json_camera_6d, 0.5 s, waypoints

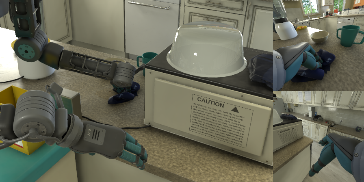R -44 137 795, 19 53 83, 97 1 -23, 96, tips 15 -12 123, 21 106 124, 4 106 125, -13 107 122. L -39 -2 1528, 30 60 74, 62 46 -63, 0, tips 14 -39 125, 22 -51 126, 3 -50 126, -11 -42 119. Camera 1699, 0 -86 -50
{"right": {"position": [-0.044, 0.137, 0.795], "rotation": [0.136, -0.849, 0.510, 0.972, 0.015, -0.234], "gripper": 0.096, "thumb": [0.015, -0.012, 0.123], "index": [0.021, 0.106, 0.124], "middle": [0.004, 0.106, 0.125], "ring": [-0.013, 0.107, 0.122]}, "left": {"position": [-0.039, -0.002, 1.528], "rotation": [0.723, -0.651, 0.232, 0.621, 0.464, -0.632], "gripper": 0.000, "thumb": [0.014, -0.039, 0.125], "index": [0.022, -0.051, 0.126], "middle": [0.003, -0.050, 0.126], "ring": [-0.011, -0.042, 0.119]}}

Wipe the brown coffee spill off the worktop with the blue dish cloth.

{"right": {"position": [-0.044, 0.138, 0.794], "rotation": [0.136, -0.849, 0.510, 0.972, 0.015, -0.233], "gripper": 0.096, "thumb": [0.015, -0.012, 0.123], "index": [0.021, 0.106, 0.124], "middle": [0.004, 0.106, 0.125], "ring": [-0.013, 0.107, 0.122]}, "left": {"position": [-0.091, -0.006, 1.545], "rotation": [0.690, -0.668, 0.279, 0.670, 0.442, -0.597], "gripper": 0.000, "thumb": [0.021, -0.082, 0.099], "index": [0.017, -0.023, 0.111], "middle": [0.006, -0.034, 0.117], "ring": [-0.011, -0.043, 0.118]}}
